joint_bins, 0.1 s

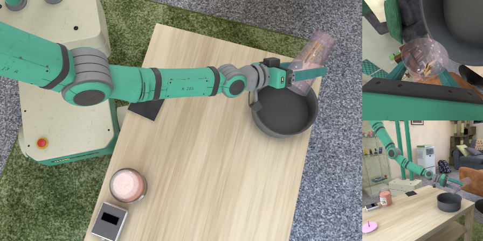R joints -77 28 -19 40 -30 6 -15, 91 833 608, -7 95 -31, -59 -29 -76, 86. Camera 404 383 1591, -23 4 -97, 20 98 0

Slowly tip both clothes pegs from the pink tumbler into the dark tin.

124 129 138 123 132 134 125 164
